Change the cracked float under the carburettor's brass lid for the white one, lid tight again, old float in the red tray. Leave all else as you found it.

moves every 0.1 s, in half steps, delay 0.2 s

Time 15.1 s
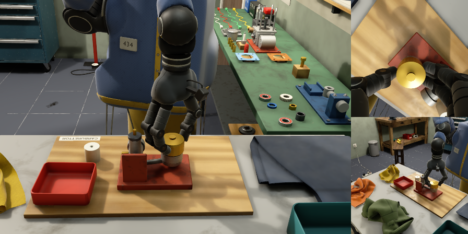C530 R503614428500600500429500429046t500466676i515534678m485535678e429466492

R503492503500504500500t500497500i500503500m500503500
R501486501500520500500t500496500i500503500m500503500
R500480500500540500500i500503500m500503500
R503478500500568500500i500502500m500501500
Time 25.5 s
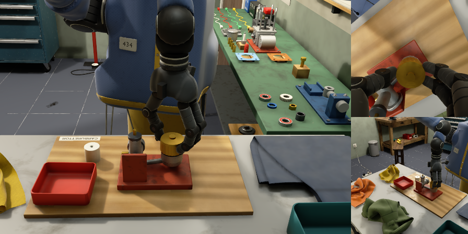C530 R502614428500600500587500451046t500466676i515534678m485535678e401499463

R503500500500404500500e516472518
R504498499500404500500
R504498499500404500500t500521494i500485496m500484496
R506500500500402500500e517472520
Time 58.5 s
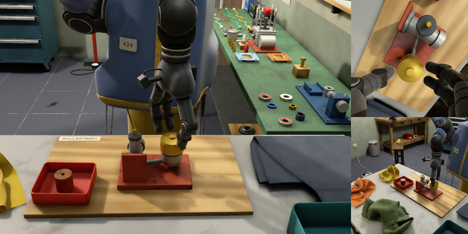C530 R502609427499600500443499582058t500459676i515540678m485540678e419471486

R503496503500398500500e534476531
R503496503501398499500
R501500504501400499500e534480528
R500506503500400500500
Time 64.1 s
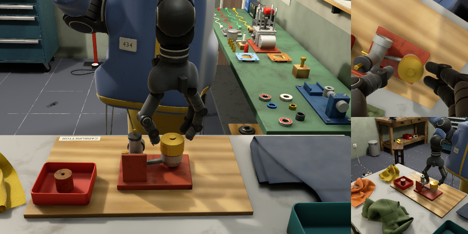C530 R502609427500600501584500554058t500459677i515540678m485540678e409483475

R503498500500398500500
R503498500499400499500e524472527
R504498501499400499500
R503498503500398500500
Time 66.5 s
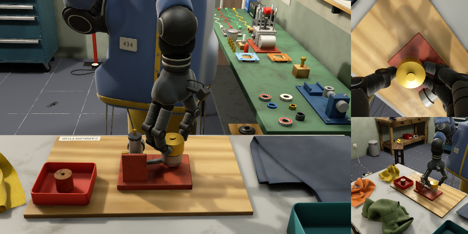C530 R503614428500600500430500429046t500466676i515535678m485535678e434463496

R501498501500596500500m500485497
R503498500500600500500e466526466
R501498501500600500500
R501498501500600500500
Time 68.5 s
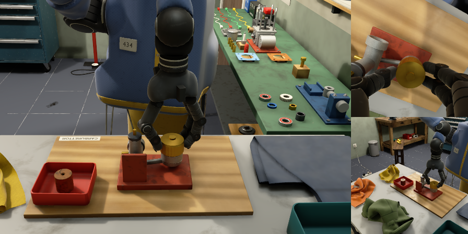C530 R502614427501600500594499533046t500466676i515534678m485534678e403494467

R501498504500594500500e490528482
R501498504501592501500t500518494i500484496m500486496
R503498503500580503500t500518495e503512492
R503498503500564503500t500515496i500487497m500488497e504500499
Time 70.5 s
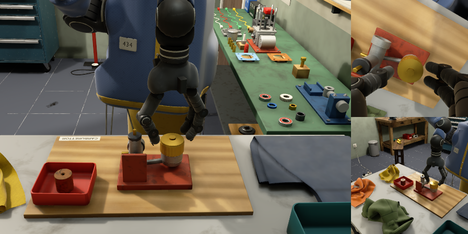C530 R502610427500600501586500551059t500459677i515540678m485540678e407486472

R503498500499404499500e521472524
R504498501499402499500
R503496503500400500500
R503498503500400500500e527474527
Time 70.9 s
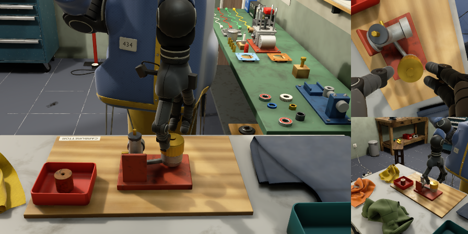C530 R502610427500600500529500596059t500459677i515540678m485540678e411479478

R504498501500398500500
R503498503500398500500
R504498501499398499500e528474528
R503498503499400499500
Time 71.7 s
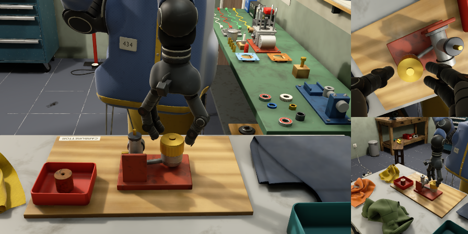C530 R503609427500600500405500531059t500459677i515540678m485540678e425467491

R500508503500400500500e538486524
R500516503500408500500t500505500i500493500m500494500e531494511
R501520504500432500500i500490500m500490500e500512483
R501520501501458499500t500505500i500495500m500495500e479522468
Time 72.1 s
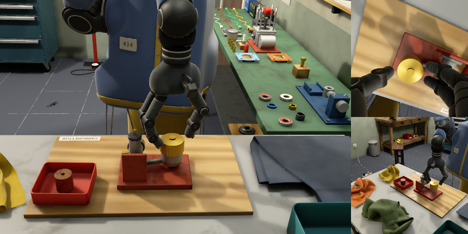C530 R502611428499600500411500455059t500459677i515540678m485540678e434462498

R500510500501482499500t500505500i500501500m500501500e483516477
Rt500502500i500498500m500498500e493506490
Rt500511497i500491498m500491498
R503500503t500519494i500484496m500484496
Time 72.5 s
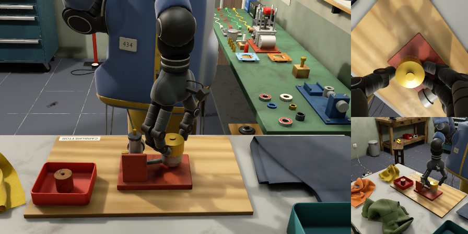C530 R502614428500600501433501426050t500463677i515536678m485535678e432464495

Rt500523493i500480495m500481495
R501498501500502500500i500481495
R501498501500518500500e476516476
R503498503500540500500e457528460
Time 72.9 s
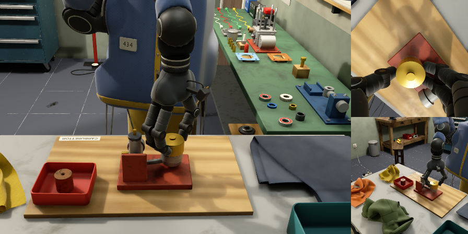C530 R502614428500600500432500426047t500465676i515535678m485534678e432464494

R501498501500566500500
R501498501499588501500
R503498500499600501500
R503498500500602500500
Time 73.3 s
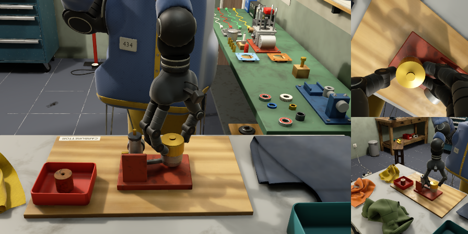C530 R502614428500600500414500449046t500465676i515534678m485534678e425468489

R501498501500600500500e472530466
R501498501500600500500
R501498501500600500500
R500498500500600500500e479532470
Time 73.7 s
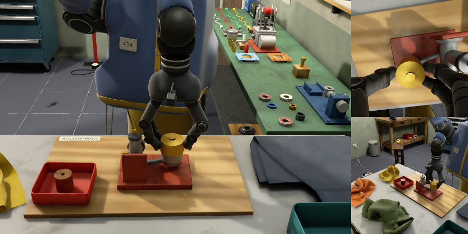C530 R503614427500600500403500524046t500465676i515534678m485534678e418475482

R501498501500598500500
R501498501500596503500
R499498501501598501500e483532472
R500498503500598500500
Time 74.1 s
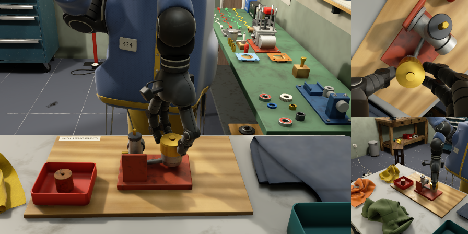C530 R502615427500600500446500584046t500465676i515534678m485534678e411481476

R500498503500596500500t500521494i500483496m500483496
R500498503500598500500e484532476
R500498503501598501500
R500498503501596501500
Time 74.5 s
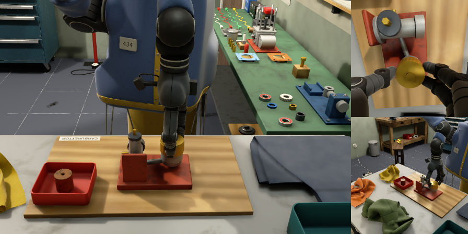C530 R502615427500600500518500598046t500465676i515534678m485534678e407489470

R500498503500590500500e496516490
R499500504499586501500
R500498506499584501500t500520494i500483496m500483496e494520486
R501498504500590500500
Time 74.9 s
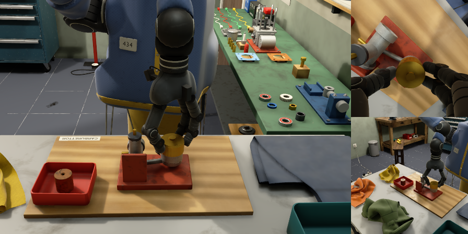C530 R502615427501600500579499561046t500465676i515534678m485534678e404494466

R501500504500594500500t500519495i500484496m500484496e491530480
R501498504501590501500
R501498504501580501500e499512493
R501500504500564500500e500502500
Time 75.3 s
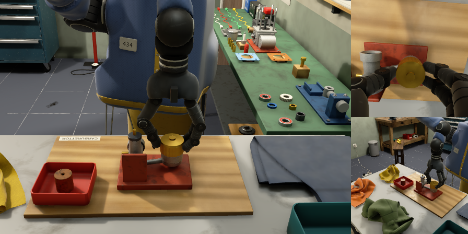C530 R502615427500600500600500497046t500465676i515534678m485534678e401499463

R501498504500550500500
R500498503500536500500
R501500501500526500500
hold
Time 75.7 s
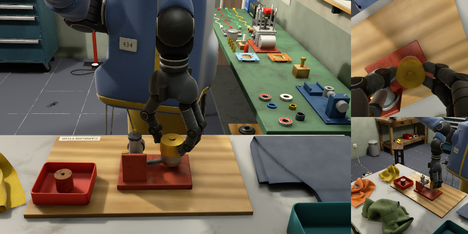C530 R502615428500600500586500449046t500466676i515534678m485535678e401501462

hold
hold
R501498501501516501500t500517495i500485496e509484508
R501498501501526501500e513472516
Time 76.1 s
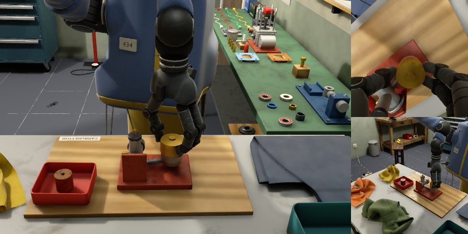C530 R502615428500600500580500440046t500466676i515534678m485535678e400502461

R501498504499518501500
R500498503
R500498500500504500500
hold
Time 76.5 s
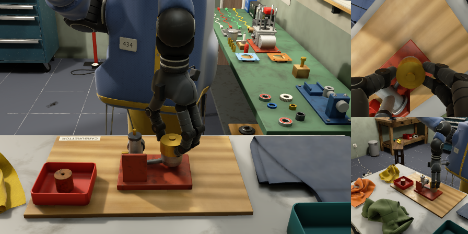C530 R502615428500600500573500431046t500466676i515534678m485535678e402498463

Rt500513497i500489498m500488497
Rt500504499i500496499m500496499
R500496503t500499500i500501500m500501500
Rt500498500i500502500m500502500
R501494501t500497500i500503500m500503500
R501486501t500496500i500503500m500503500
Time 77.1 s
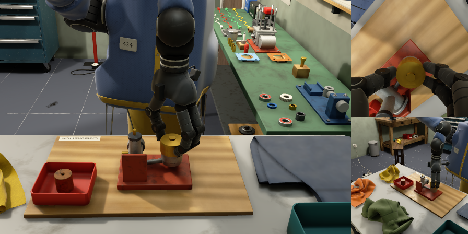C530 R502615428500600500572500431048t500465676i515535678m485536678e402498463

R501476501t500495500i500504500m500503500
R503464503499500499500m500502500
R503452503494500497500e487474521
R497444508479500490500i500501500e458468534
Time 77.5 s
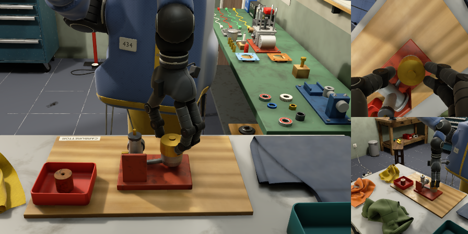C530 R502612428500600500572500430056t500461676i515539678m485539678e402497464

R494440517465500482500t500495500i500504500m500504500e422472541
R489438525460500477500t500487500i500512500m500512500e405478547
R487438527459500476500i500512500m500512500e408480550
R487442530456500476500t500491500
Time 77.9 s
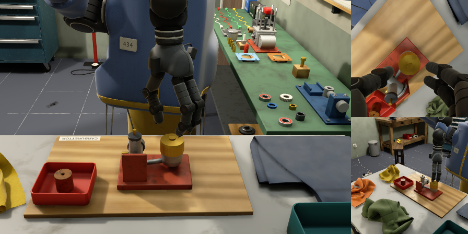C530 R501601429507599485571484431060t500458676i515541678m485541678e392490472

R487444533456500476500
R487450533462500479500
R489458528467500482500m500501500
R492470523475498486500
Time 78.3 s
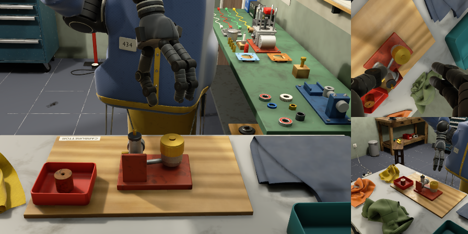C530 R498587435524586454565451442084t500446676i515552678m485552678e374485483

R494482517483498492500
R500490508492500497500
Re496496507
R504498501500500500500
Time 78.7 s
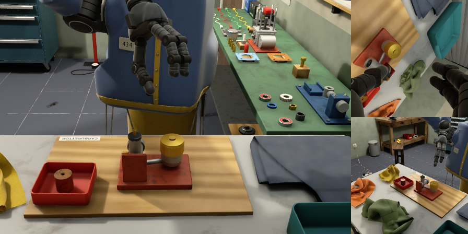C530 R496580439533572438559434454085t500446676i515553678m485553678e367484490

hold
hold
R501498501
R501498501
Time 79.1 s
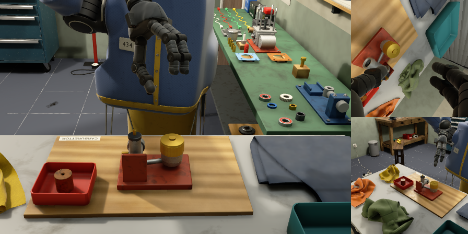C530 R496580440533571438559433455085t500446676i515553678m485553678e367483491

hold
hold
hold
hold
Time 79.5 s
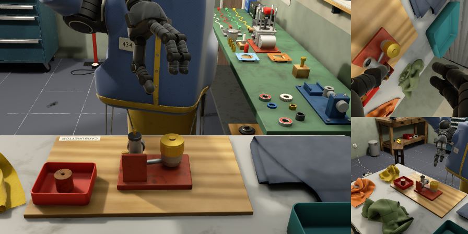C530 R496580439533571438559433455085t500446676i515553678m485553678e366483491

hold
hold
hold
hold
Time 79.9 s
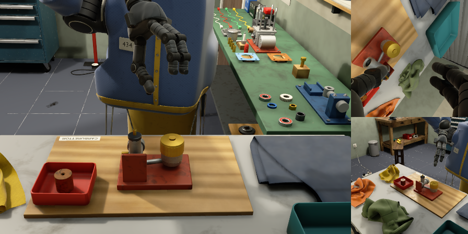C530 R496580439533571438559433455085t500446676i515553678m485553678e366483491

done
